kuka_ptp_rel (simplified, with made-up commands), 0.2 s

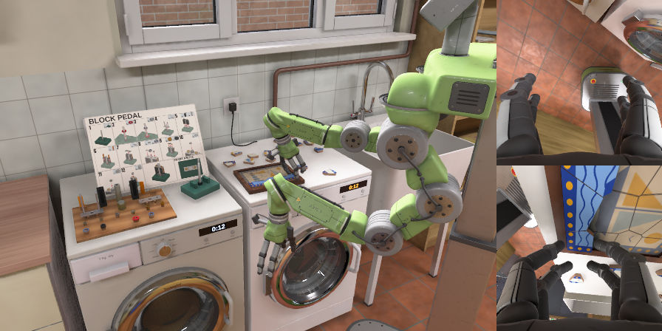R joints -9 19 61 21 93 163 140, 542 -181 891, -26 -25 -93, 86 -51 -11, 44, tips 18 -29 147, 18 31 147, -18 20 144, -18 -19 144. L joints 11 -37 64 84 56 -143 135, 380 258 811, 0 0 -100, 0 -100 0, 126, tips 18 74 147, 18 -74 147, -18 -74 147, -18 74 147. Torso joints 672. Base. Camera -82 1109 1603, 50 -75 -43, -83 -55 -1

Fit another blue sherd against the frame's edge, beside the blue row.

R: PTP_REL {A1 0.34, A2 -0.12, A3 3.19, A4 -2.42, A5 -1.40, A6 0.87, A7 -1.41}
R: GRIP(48.0)
R: SET_thumb({thumb_x 0.0, thumb_y 2.1, thumb_z 0.0})
R: SET_index({index_x 0.0, index_y -4.1, index_z -1.0})
R: SET_middle({middle_x 0.0, middle_y 2.9, middle_z 1.2})
R: SET_ring({ring_x 0.0, ring_y -3.5, ring_z 1.2})
